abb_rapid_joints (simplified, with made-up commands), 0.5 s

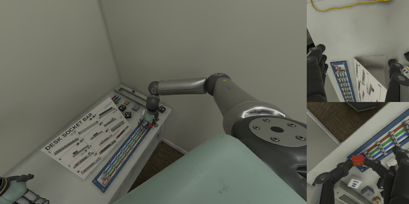R joints 61 45 -87 94 -69 -18 51, 486 -227 115, 1 8 -100, 13 99 8, 19, tips 0 -18 144, 23 77 145, 0 19 146, -23 77 145. L joints 99 71 -123 117 -66 -8 -32, 401 382 210, -1 -1 -100, 96 26 -1, 126, tips 0 76 145, 23 -74 147, 0 -74 147, -23 -74 147. Torso joints 919. Base. Head -30 50. Camera 122 -38 841, 56 -32 -77, -50 -87 0
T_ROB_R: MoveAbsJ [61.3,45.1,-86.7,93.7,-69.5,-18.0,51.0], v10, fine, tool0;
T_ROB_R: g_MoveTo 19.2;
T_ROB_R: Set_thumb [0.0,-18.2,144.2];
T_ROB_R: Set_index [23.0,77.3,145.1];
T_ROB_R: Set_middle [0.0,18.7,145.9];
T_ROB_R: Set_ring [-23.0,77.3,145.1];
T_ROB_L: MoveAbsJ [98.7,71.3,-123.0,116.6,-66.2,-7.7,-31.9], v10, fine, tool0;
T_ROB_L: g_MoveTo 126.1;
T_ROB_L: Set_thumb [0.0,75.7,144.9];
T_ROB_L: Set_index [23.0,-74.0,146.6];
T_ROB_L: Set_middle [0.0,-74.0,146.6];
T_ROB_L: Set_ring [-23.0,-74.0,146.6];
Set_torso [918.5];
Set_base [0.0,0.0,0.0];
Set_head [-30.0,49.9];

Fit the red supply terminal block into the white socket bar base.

T_ROB_R: MoveAbsJ [65.1,41.3,-92.5,95.0,-71.1,-15.1,10.1], v80, fine, tool0;
T_ROB_R: g_MoveTo 4.3;
T_ROB_R: Set_thumb [0.0,5.6,132.5];
T_ROB_R: Set_index [23.0,77.4,145.0];
T_ROB_R: Set_middle [0.0,-18.2,125.8];
T_ROB_R: Set_ring [-23.0,77.4,145.0];
T_ROB_L: Set_index [23.0,-74.1,146.5];
T_ROB_L: Set_middle [0.0,-74.1,146.5];
T_ROB_L: Set_ring [-23.0,-74.1,146.5];
Set_base [0.1,0.0,0.0];
